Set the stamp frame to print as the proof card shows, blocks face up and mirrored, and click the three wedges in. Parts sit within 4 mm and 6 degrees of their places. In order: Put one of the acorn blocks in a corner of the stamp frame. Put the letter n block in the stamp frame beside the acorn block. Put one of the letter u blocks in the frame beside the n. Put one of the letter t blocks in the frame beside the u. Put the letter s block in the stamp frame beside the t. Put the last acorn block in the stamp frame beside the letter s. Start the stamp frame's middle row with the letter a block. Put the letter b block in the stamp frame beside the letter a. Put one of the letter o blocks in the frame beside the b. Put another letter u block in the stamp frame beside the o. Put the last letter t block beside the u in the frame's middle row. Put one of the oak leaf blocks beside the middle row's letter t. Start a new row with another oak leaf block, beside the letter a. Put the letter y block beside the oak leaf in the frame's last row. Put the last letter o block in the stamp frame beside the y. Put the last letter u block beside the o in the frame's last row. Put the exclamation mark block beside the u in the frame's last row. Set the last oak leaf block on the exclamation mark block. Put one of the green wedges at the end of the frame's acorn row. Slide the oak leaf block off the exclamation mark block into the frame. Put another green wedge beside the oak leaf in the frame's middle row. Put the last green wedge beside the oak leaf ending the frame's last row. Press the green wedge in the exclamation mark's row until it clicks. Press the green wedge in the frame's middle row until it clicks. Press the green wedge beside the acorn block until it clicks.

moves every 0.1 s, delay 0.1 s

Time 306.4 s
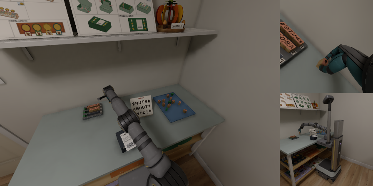C538 R430646410497600507463492593011t512523604i513554605m506538553e490595319

B500567500
B501561501
B500556501
B500548501
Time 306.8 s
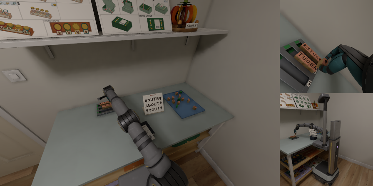C538 R430646410497600507463492593011t512523604i513554605m506538553e490595319

B500541500
B501532500
B500523500
B500513500
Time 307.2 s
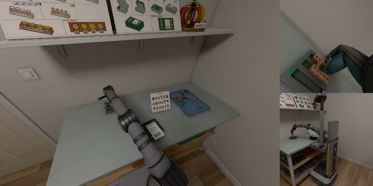C538 R431646410497600507463492593011t512523604i513554605m506538553e488595318

hold
hold
hold
hold
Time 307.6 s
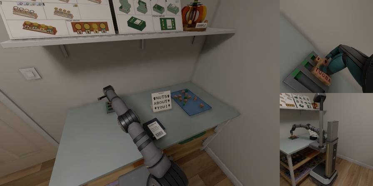C538 R430646410497600507463492593011t512523604i513554605m506538553e487595318

R498505499499500500500
R497510499498501500500
R496513499497501500500
R496511500498501500500
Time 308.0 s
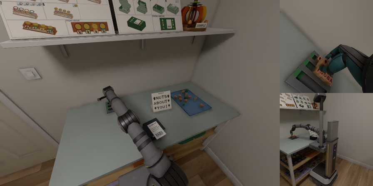C538 R430648410497600506463493593011t512523604i513554605m506538553e486597318

R498507500
hold
hold
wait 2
R501508500
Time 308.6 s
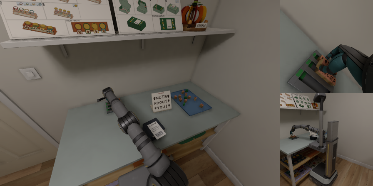C538 R428651409498600504464495593011t512523604i513554605m506538553e486601319

R501516499501501500500
R501520499
R500516500
R501511500
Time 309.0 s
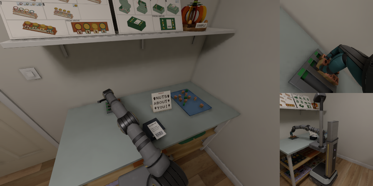C538 R429655409498600505465495593011t512523604i513554605m506538553e485601319

R501508500
R501508500
R501509500
R502509501
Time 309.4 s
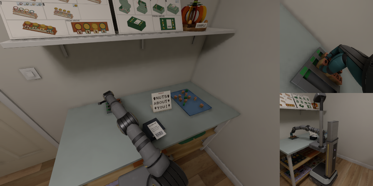C538 R429658409498600505465494594011t512523604i513554605m506538553e485602319

R503508501
hold
hold
hold
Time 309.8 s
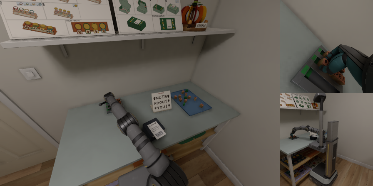C538 R429662410498600505465494594011t512523604i513555605m506538553e485603319

hold
Rt501504499i501495499
Rt500499500i500499500
Ri500501500
Rt500499500i500502500
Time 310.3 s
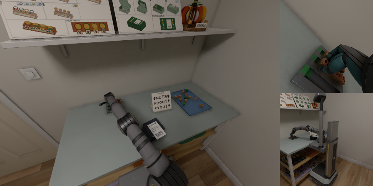C538 R429662410498600505465494594013t512522604i513555605m506538553e485603319

Rt500498500i500502500
Ri500502500
hold
Ri500502500m500499504
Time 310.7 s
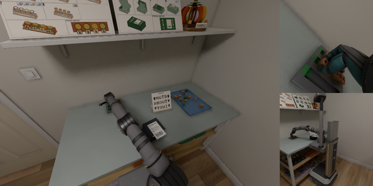C538 R429662410498600505465494594015t512520604i512558605m506538553e485603319

R501493500m500498506
R501483500m500498506
R505453499500497500500t500499500i500502500m500500505
R513414498500493499500i500501500m499501504
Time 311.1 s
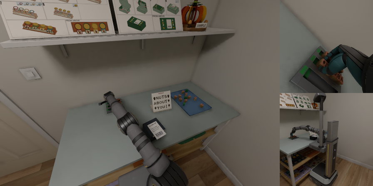C538 R429659409498600505465494593016t512520604i512560605m506536558e485602319

R527398496500485499500
R542414492500477498500
R554445490500471497500m500500501
R560469488501467496500
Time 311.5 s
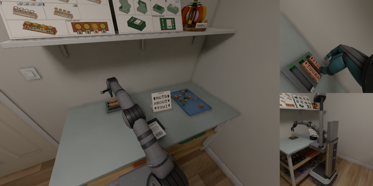C538 R439629408498600505448495585017t512519604i513561606m505537561e493586317

R562483488501465496500
R563491487502464497500t501499501
R564495488502463497500
R564497488502463498500
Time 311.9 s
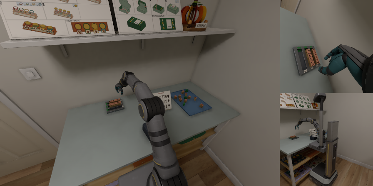C538 R457622405501600507421496561018t512519604i513561606m505537562e510573316

R565499488502463498500
R565500488502464498500
R565501488502464498500
R565501488502464498500
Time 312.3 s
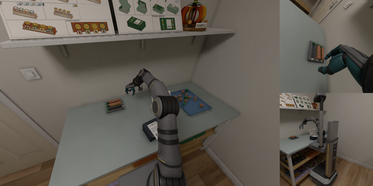C538 R479621401499599511403497522018t513518605i513561606m505537562e524571317

R565501488502464499500
R565501488503464499500
R562498488503466500500
R557491489502469500500
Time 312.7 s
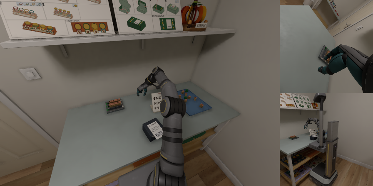C538 R501621397496599514402499479018t513518605i513561606m505537562e533576321

R547487491501474500500
R536489494501480500500
R522494496500488500500
R511498498500494499500
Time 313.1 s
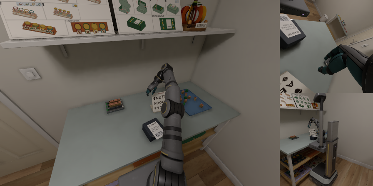C538 R519617394490598515415500447018t513518605i513561606m505537562e537587327

hold
hold
hold
hold
hold
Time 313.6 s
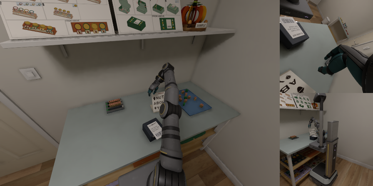C538 R521616393491598515417500444018t513518605i513561606m505537562e536592330

hold
hold
R499500500
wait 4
B500495500
B500486500
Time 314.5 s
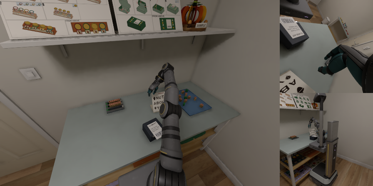C538 R520617393491598514417500444018t513518605i513561606m505537562e536592330

B500475500
B499464500
B499455499
B499446499
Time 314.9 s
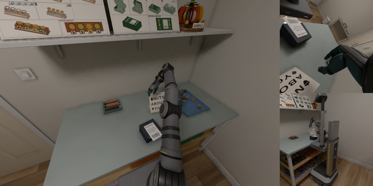C538 R521616393491599515417501444018t513518605i513561606m505537562e537592330

B500440499
B500434500
B499430499
B499427499
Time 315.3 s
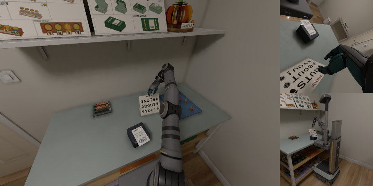C538 R520617393491598515417500444018t513518605i513561606m505537562e539592331

B499427499
B500428500
B499430499
B499434499
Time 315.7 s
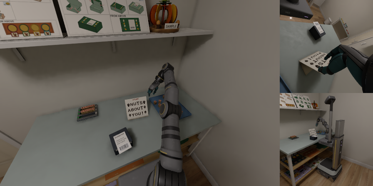C538 R520617393491598514417500444018t513518605i513561606m505537562e536592329

B499440499
B500448500
B500456500
B499465500
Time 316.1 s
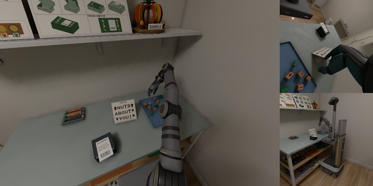C538 R520617393490598514417500444018t513518605i513561606m505537562e535592329

B499474500
B500485500
hold
hold
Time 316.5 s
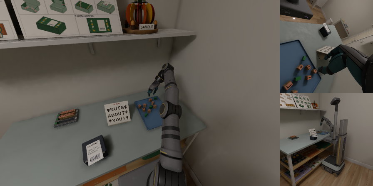C538 R520617393490598514417500444018t513518605i513561606m505537562e535592329

hold
hold
hold
R500507499
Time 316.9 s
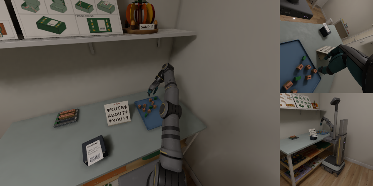C538 R520617393491598515417500444018t513518605i513561606m505537562e536592330

R499515499
R499527499
R500537501
R500545501
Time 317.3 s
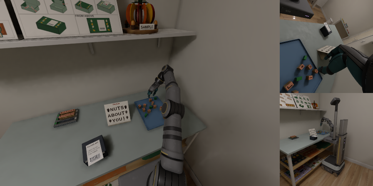C538 R520621393491598514417500444018t513518605i513561606m505537562e538587327

R500549501
R499550500
R499550500
R499546500500499500500
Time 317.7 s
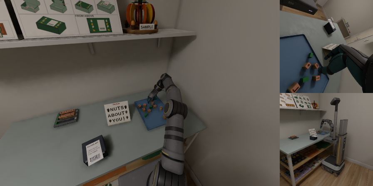C538 R520638393491599514417500444018t513518605i513561606m505537562e540587326

R499541501
R499532501
R499522500
R500512500
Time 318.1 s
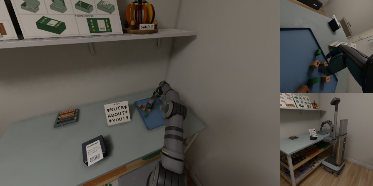C538 R520651394490599514418500443018t513518605i513561606m505537562e541591328

R500505500
hold
hold
R498507499
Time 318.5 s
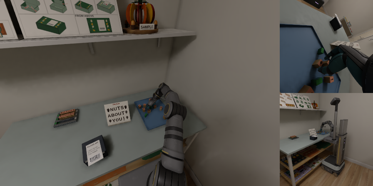C538 R520656394490599514418500443018t513518605i513561606m505537562e541592328

R497515499
R497519499
R498516500t500505500i500496500
R499510500t500507500i500494500
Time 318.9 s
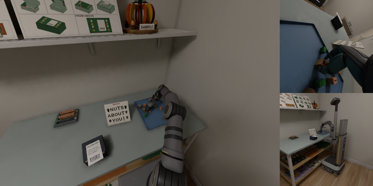C538 R519661393490599514418500443018t513518605i513561606m505537562e541593329

Ri500494500
Rt500503499i500497499
Rt500506498i501494498m500500499
Rt501510497i502490497m500500497
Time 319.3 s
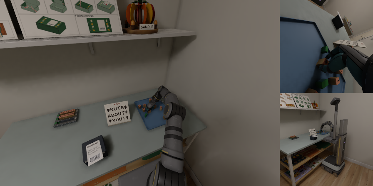C538 R519662393490599514418500443012t513523605i513557605m505537562e541594329

R500498500
R500493500i501491498m500500497
R500485500m500500497
R500474500
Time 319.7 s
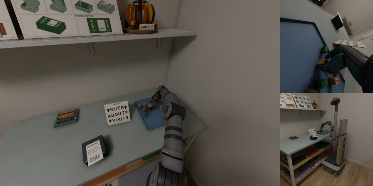C538 R519661393491599514418500443010t513524604i513556605m505537559e541593329

R499466500
R495465500500503501500m500500497
R488468500500507501500
R475466501500514500500
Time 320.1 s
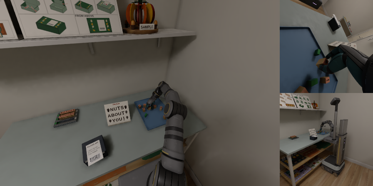C538 R518651393490598515417500445010t513524604i513556605m505537555e541589327

R462460502500520500500m500501498
R451455503500526500500
R446453503500530500500
R442454503500532500500
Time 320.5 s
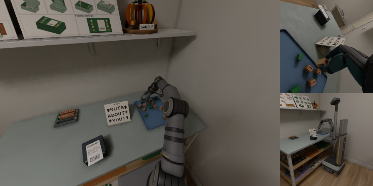C538 R505637394494598516406500467011t513524604i513556605m505538553e537579322

R441455503500533500500
R440457503500534501500
R439461504500535501500
R437471504500535501500
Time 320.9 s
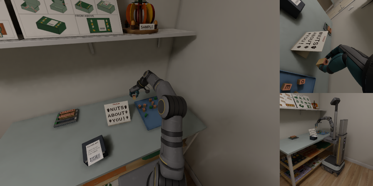C538 R484622395502599517400500507011t513524604i513556605m505538553e529568314

R435484504500536500500
R435496504500536500500
R435505504501537500500
R435516505501537500500
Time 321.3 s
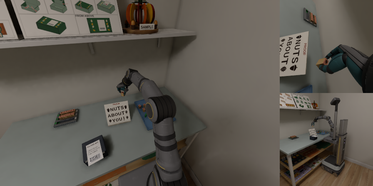C538 R465616396508599515410501543011t513524604i513556605m505538553e517565309

R436525505501536500500
R441538505501533500500
R448547504501529500500
R456551503501525500500
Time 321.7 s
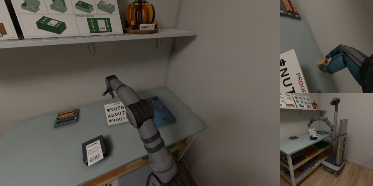C538 R441625397513599510439500579011t513524604i513556605m505538553e499571309

R463548503501521500500
R473539502501516499500
R482527501500511500500
R491515501500506500500
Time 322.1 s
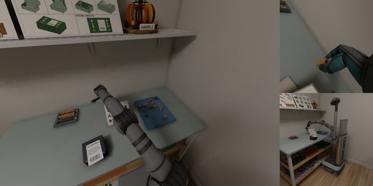C538 R428641398516599507460500591011t513524604i513556605m505538553e485586311

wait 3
R501499500
hold
hold
R502498500
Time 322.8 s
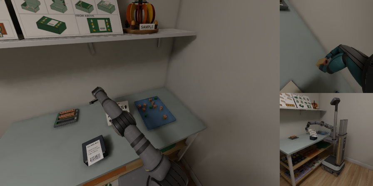C538 R427643398516599506463500593011t513524604i513556605m505538553e482591312

hold
hold
hold
R501500501 B500501500
B500506500
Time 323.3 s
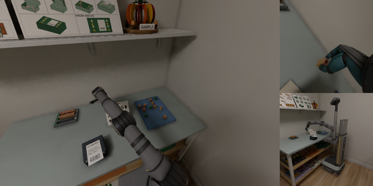C538 R427643398516599506463500593011t513524604i513556605m505538553e482591311

B500517501
B500531501
B500544501
B501553501
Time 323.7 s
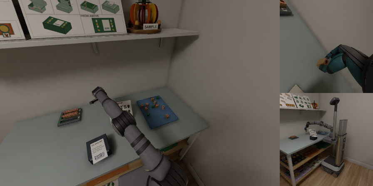C538 R427643398516599506463500593011t513524604i513556605m505538553e481591311

B501561502
B501566503
B500569503
B500569502
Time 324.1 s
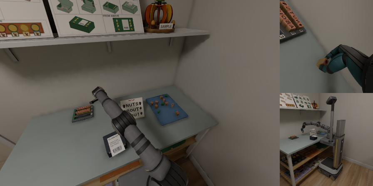C538 R427643398516599506463500593011t513524604i513556605m505538553e486591313

R501499500 B501566502
B501560502
B501551502
B500541501
